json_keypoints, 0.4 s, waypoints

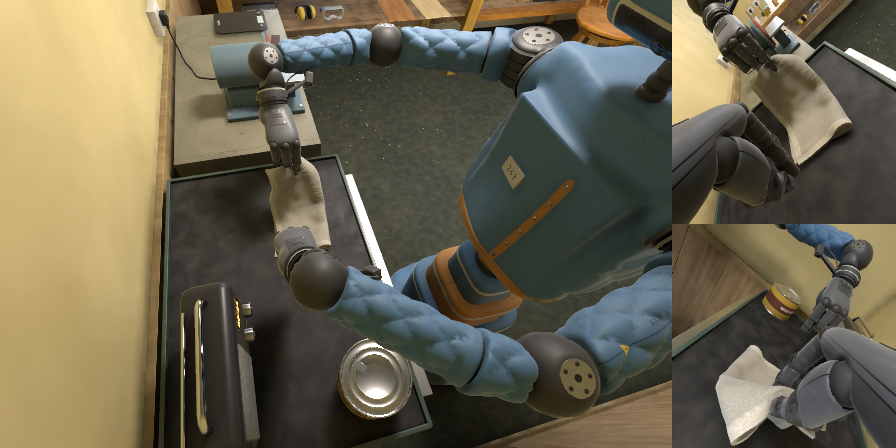R 595 -207 118, 0 20 -98, 0 98 20, 0, tips 15 39 124, 24 56 126, 6 45 64, -14 43 57. L 623 33 108, 11 -6 -99, -7 100 -7, 0, tips 13 -42 122, 24 -49 124, 6 -44 69, -13 -41 61. Camera 644 303 670, -17 -51 -84, -97 25 4
{"right": {"points": [594.3, -230.7, 235.0, 594.5, -216.3, 115.5, 594.5, -196.7, 119.5], "thumb": [15.0, 38.7, 123.9], "index": [24.3, 56.0, 125.6], "middle": [5.6, 44.7, 63.6], "ring": [-13.5, 42.6, 56.6]}, "left": {"points": [609.9, 40.9, 226.8, 622.4, 43.2, 107.1, 623.8, 23.3, 108.5], "thumb": [13.3, -41.9, 122.1], "index": [23.6, -48.9, 124.4], "middle": [5.6, -43.8, 68.9], "ring": [-13.3, -41.1, 61.4]}}

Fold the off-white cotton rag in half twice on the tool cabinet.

{"right": {"points": [594.0, -196.0, 295.3, 593.9, -159.2, 180.7, 593.8, -140.6, 188.4], "thumb": [18.5, 54.0, 118.9], "index": [23.4, 40.7, 119.5], "ring": [-13.4, 42.6, 56.5]}, "left": {"points": [589.5, 114.5, 257.6, 596.5, 119.8, 137.5, 593.8, 100.0, 138.1], "thumb": [15.4, -43.4, 121.3], "index": [23.6, -49.6, 124.3], "middle": [5.6, -44.0, 69.6], "ring": [-13.3, -41.4, 61.8]}}
